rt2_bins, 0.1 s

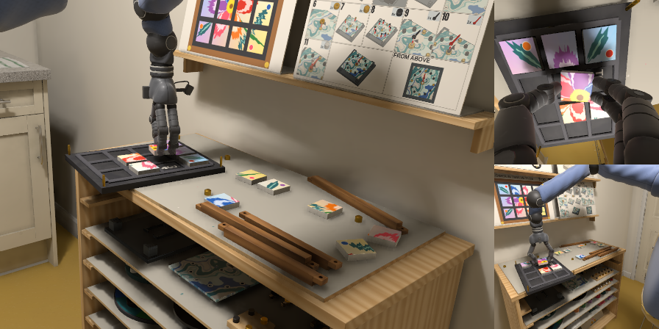R 762 -4 73, -3 -4 -100, -54 -84 5, 53, tips 0 -38 176, 15 37 178, -15 37 178. Base. Camera -245 -902 493, 80 50 -33, 55 -83 7

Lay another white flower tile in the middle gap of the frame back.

0 129 131 128 128 127 139 191 128 128 128 128 128 128 128 128 128 128 128 128
